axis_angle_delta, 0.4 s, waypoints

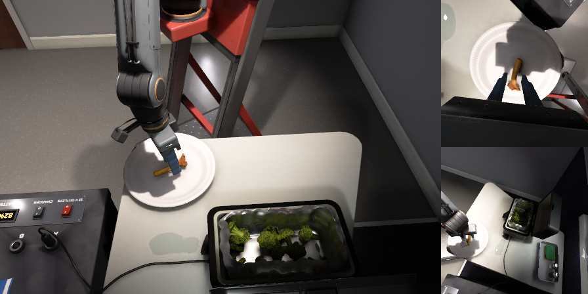R 326 391 30, -12 0 -99, -3 -100 0, 40. Camera 504 909 728, -35 -54 -76, -84 55 0

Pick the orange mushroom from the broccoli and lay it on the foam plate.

position: 0.0 0.0 1.2; rotation: -0.17 -0.99 0.00 0.9
